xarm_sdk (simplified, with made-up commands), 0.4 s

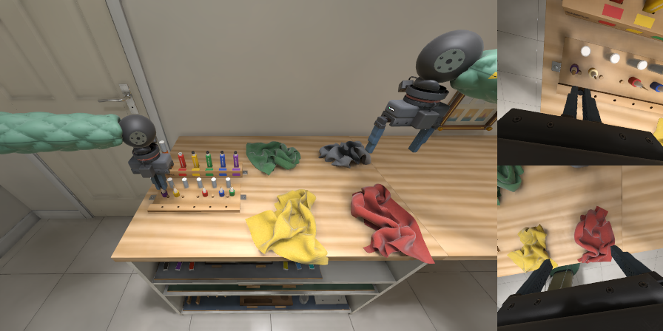R 536 -399 261, 0 0 -100, 0 -100 0, 110. L 586 281 84, 0 0 -100, -3 -100 0, 10. Base. Camera 144 -3 533, 77 -2 -64, -3 -100 0
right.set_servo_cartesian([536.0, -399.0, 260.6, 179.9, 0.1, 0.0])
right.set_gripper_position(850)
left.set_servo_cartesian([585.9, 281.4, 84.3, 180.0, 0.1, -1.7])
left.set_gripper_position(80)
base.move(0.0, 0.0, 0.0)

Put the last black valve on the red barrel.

right.set_servo_cartesian([536.6, -399.5, 259.7, 179.9, 0.1, 0.0])
left.set_servo_cartesian([668.8, 266.9, 130.8, 180.1, 0.1, -1.7])
left.set_gripper_position(3)
